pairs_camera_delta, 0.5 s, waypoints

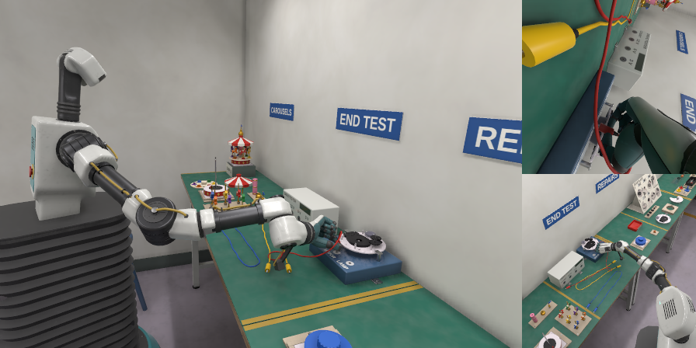R 236 205 893, 93 36 10, 0 -26 97, 3, tips 18 34 106, 19 58 108, 7 45 63, -10 43 56, -22 41 52. Base. Camera 1281, 3 -97 -25

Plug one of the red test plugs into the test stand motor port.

position x=+0 y=+2 z=+1 rotation rx=+0.0 ry=-0.1 rz=+0.1 grip=-3 thumb thumb_x=+1 thumb_y=+8 thumb_z=-3 index index_x=+1 index_y=-8 index_z=-4 middle middle_x=+0 middle_y=+0 middle_z=+0 ring ring_x=+0 ring_y=+0 ring_z=+0 little little_x=+1 little_y=+1 little_z=-1 | base forward=+0 left=+0 turn_left=+0.0
